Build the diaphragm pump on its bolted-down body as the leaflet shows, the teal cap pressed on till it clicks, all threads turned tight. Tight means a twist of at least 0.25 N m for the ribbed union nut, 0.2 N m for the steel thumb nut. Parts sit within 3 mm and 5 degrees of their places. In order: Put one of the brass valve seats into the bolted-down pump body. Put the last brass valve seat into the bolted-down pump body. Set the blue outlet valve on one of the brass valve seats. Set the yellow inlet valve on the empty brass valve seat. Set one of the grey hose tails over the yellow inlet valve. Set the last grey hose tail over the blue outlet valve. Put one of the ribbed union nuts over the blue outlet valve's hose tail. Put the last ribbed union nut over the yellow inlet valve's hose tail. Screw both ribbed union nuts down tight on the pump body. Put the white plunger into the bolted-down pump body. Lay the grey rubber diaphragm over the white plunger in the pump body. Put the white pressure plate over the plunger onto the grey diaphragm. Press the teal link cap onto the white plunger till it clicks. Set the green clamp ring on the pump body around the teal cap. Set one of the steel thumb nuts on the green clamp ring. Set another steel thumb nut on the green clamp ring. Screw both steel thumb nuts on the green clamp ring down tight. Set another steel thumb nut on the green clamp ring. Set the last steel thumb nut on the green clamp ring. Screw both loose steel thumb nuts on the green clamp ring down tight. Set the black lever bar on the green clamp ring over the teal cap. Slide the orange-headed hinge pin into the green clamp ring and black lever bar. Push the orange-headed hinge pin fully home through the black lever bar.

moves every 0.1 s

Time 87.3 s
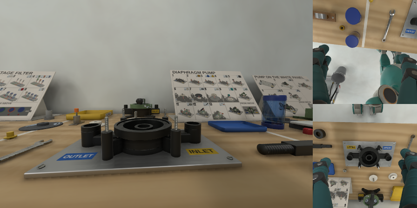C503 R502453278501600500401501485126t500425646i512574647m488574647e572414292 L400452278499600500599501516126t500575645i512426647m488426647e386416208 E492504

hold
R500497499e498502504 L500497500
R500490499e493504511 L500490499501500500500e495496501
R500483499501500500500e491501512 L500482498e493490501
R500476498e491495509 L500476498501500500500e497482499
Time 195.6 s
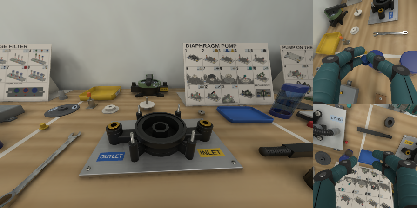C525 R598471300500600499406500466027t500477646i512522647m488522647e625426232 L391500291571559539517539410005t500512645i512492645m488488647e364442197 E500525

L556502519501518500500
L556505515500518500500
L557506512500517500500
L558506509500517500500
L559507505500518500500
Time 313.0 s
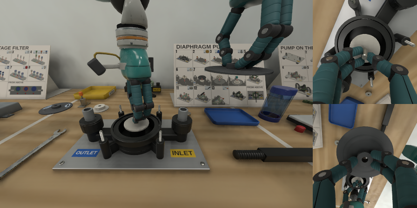C525 R540500305500600500527500404023t500478645i512519646m488518647e603433267 L486532307499600498449502586003t500510645i512489646m488492645e421449284 E500525

L500505500t500496499i500505499m500501500
L500505500m500501499
L500504500t500497499i500505499m500501500
Lt500498499i500504499m500499500
L500500500t500499500i500503499
hold
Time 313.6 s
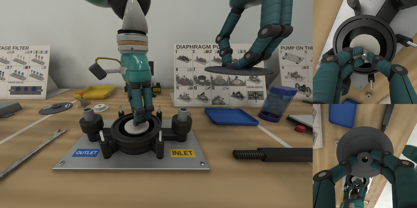C525 R540500305500600500527500404023t500478645i512519646m488518647e603433267 L486534307499600497449502586003t500510646i512488647m488492646e421450284 E500525

hold
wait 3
Rt500507498i500491497m500495499 Lt500499499i500502499
L500500500500501500500t500499500i500501500
Lt500501500i500499500m500499500
L500500500500500500500t500502500i500498500m500497500
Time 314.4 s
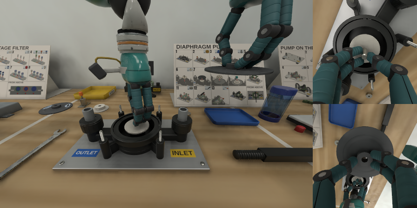C525 R540500305500600500527500404023t500478645i512518646m488518647e603433267 L486534307499600498450502587004t500511646i512488647m488491646e421450284 E500525

Lt500504500i500496500m500496500
L500498500t500505500i500495500m500495500
L500484500t500508500i500494500m500493501
L499467500500501500500t500504500i500498500m500496501
L498453500500504500500t500510500i500492500m500489501
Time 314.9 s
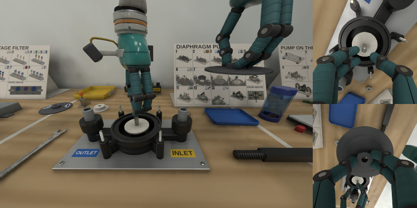C525 R540500305500600500527500404023t500478645i512518646m488518647e603433267 L486526307499600498450501587018t500518646i512482647m488485646e420446283 E500525

R497500500 L494449500500506500500t500516499i500485499m500482500
R483503500 L475460501500509500500t500518499i500482499m500480500
R466506499 L455476502500511500500
R451509499 L444488503500512499500t500507500
R443510500 L441493502500512499500i500497500m500497500
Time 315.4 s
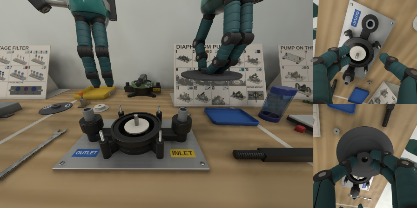C525 R524503305501600500527500404023t500478645i512518646m488518647e593434274 L466508307500600498469502595056t500537645i512464646m488464647e405438274 E500525

R441511499 L441495502500511500500e458499473
R442511499e449502518 L443494502500511500500e463498471
R442513499 L442494502500511500500
R445516499 L442495502501511500500
R456527499 L441496502501512501500
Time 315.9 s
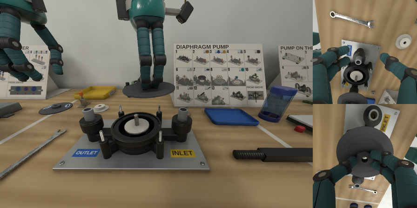C525 R493511305501600500527500404023t500478645i512518646m488518647e564437283 L434505308500600499490501599057t500537645i512464646m488464647e383439257 E500525

R471535499 L442494502500512501500
R486533499 L443494502500511500500
R496526500 L443494502501511500500
R499514500 L443494502501512500500e486499475
R500505500 L442495502500512501500
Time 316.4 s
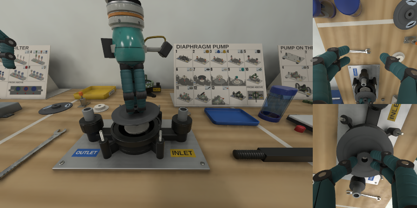C525 R487525305501600500527500404023t500478645i512518646m488518647e556446286 L401502308500600499512501599057t500537645i512464646m488464647e372441242 E500525

L447495502500511501500
L453496502501509500500
L462497501501507500500
L472497500500505501500
L486498501500503501500
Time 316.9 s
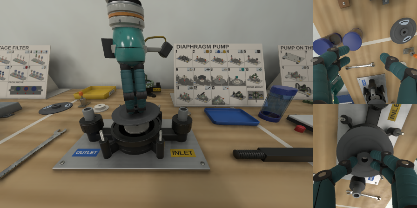C525 R488525305501600500527500404023t500478645i512518646m488518647e556446286 L380499309500600499525500597057t500537645i512464646m488464647e369442235 E500525

L496500501
hold
hold
R500500500500499501500
R500502499500499503500
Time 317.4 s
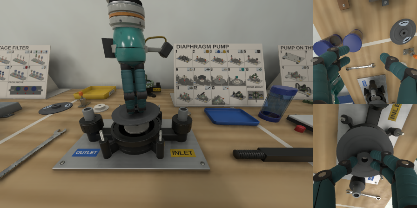C525 R487525305500600500528501404023t500478645i512518646m488518647e556446286 L380500309500600500526500597057t500537645i512464646m488464647e369442235 E500525

R500504498500499504500
R500505498500500503500
R500505499
R500506500
R500506500
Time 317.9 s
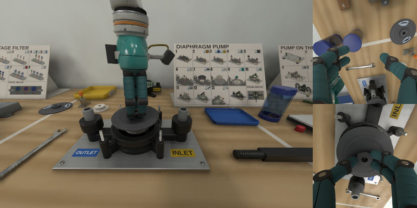C525 R487528304496600500528501404023t500478645i512518646m488518647e558448287 L380500309500600500526500597057t500537645i512464646m488464647e369442235 E500525

R500505500
R500505500
R500506500
R500506500
R500506500
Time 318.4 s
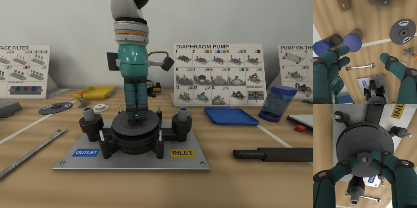C525 R487531304496600500528501404023t500478645i512518646m488518647e558449287 L380500309500600500526500597057t500537645i512464646m488464647e369442235 E500525

R500506500
R500505500
R500505500
R500505500
R500505500
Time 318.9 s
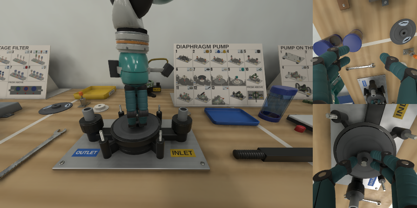C525 R487534304496600500528501404023t500478645i512518646m488518647e558451287 L380500309500600500526500597057t500537645i512464646m488464647e369442235 E500525

R500503500
R500500500
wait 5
Rt500506498i500493497
Rt500503499i500497499m500499499
Rt500499500i500501500m500501500
Rt500498500i500502500m500502500
Rt500497500i500503500m500503500
R500497500t500496500i500504500m500505500
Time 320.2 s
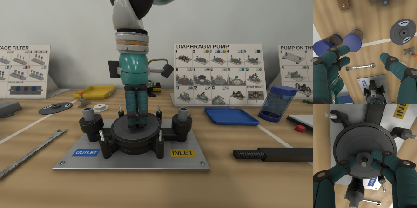C525 R487534304496600500528501404027t500475645i512520646m488519647e558451288 L380500309500600500526500597057t500537645i512464646m488464647e369442235 E500525

R500482500t500495500i500507500m500511500
R501465500500499500500t500498500i500505500m500507499
R503451500500494500500
R509447502500488499500t500501500
R529459506500484499500m500499500
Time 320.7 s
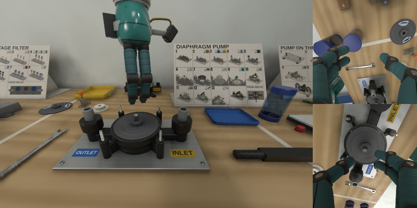C525 R489514305496600501537502407038t500472645i512526646m488527646e562441285 L380500309500600500526500597057t500537645i512464646m488464647e369442235 E500525

R549477510500482499500
R560488512501482499500
R561492512501482499500
R561493512500482498500
R561493512500481498500e543499481
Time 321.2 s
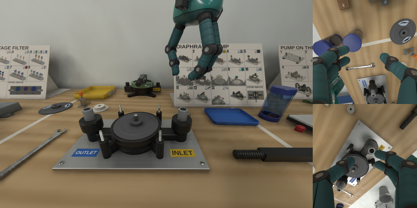C525 R520506311497600500566502425037t500472645i512526646m488526646e588440279 L380500309500600500526500597057t500537645i512464646m488464647e369442235 E500525

R560493512500481499500
R561493512500481499500
R561494512501482498500
R561494513501482498500
R559494512500482498500
